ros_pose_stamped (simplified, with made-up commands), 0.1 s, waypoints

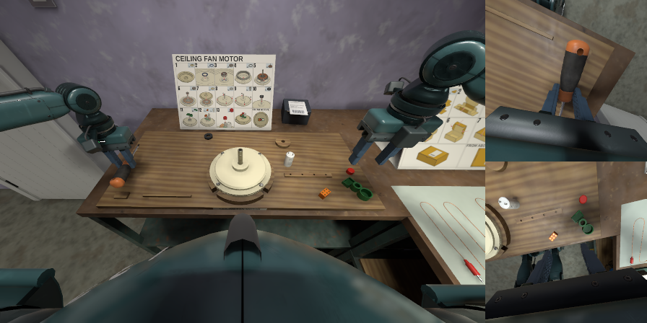R 371 -300 179, 0 0 -100, -1 -100 0, 55. L 442 367 77, -8 -1 -100, -15 99 0, 26. Base. Head 0 48. Camera 108 0 462, 67 0 -74, 0 -100 0
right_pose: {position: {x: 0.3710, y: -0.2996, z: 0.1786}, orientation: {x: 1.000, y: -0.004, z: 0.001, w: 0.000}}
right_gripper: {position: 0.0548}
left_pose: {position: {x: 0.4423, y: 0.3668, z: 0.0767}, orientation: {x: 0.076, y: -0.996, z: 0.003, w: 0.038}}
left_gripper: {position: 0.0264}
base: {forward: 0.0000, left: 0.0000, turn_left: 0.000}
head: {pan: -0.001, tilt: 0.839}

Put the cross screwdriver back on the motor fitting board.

right_pose: {position: {x: 0.3713, y: -0.2995, z: 0.1783}, orientation: {x: 1.000, y: -0.004, z: 0.003, w: -0.005}}
left_pose: {position: {x: 0.4388, y: 0.4056, z: 0.0411}, orientation: {x: 0.006, y: -1.000, z: -0.002, w: 0.008}}
left_gripper: {position: 0.0013}
head: {pan: -0.017, tilt: 0.823}
